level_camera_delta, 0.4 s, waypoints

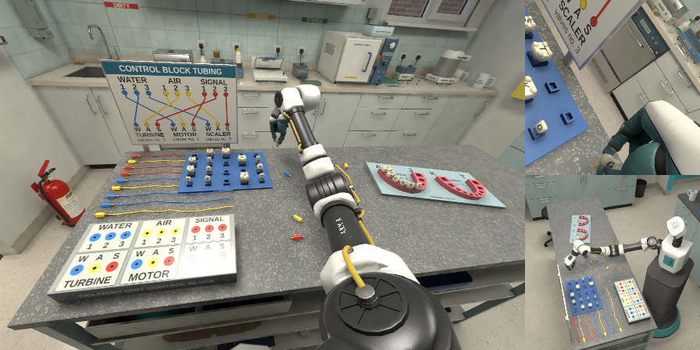R 86 398 713, 8 100 5, -59 0 81, 3, tips 15 33 124, 17 57 126, 7 44 63, -10 42 56, -22 41 51. Base. Head -46 35. Camera 1385, 4 63 77, 100 -6 0

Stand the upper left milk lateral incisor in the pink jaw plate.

R581508493500470500497t502516495i502483494m500501500r500501499l500501500
